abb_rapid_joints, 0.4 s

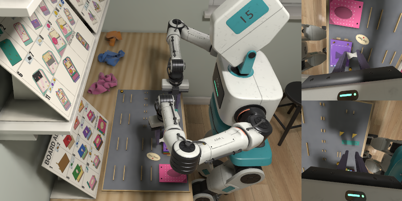R joints 97 37 -94 130 94 -86 3, 315 -107 884, 0 1 -100, -100 0 0, 28. L joints 102 32 -104 118 95 -79 11, 371 100 864, 1 0 -100, 96 30 1, 39. Torso joints 304. Base. Camera 417 828 1863, 1 -70 -71, -100 -2 1
T_ROB_R: MoveAbsJ [97.0,36.6,-94.0,129.7,94.1,-85.9,2.5], vmax, fine, tool0;
T_ROB_R: g_MoveTo 27.7;
T_ROB_L: MoveAbsJ [102.1,32.2,-104.3,118.0,94.9,-78.5,11.3], vmax, fine, tool0;
T_ROB_L: g_MoveTo 39.3;
Set_torso [304.3];
Set_base [0.0,0.0,0.0];

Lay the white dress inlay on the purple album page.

T_ROB_R: MoveAbsJ [96.9,38.2,-94.4,130.4,94.0,-86.3,1.6], vmax, fine, tool0;
T_ROB_L: MoveAbsJ [101.0,29.7,-103.8,125.0,93.1,-77.7,5.0], vmax, fine, tool0;
T_ROB_L: g_MoveTo 29.6;
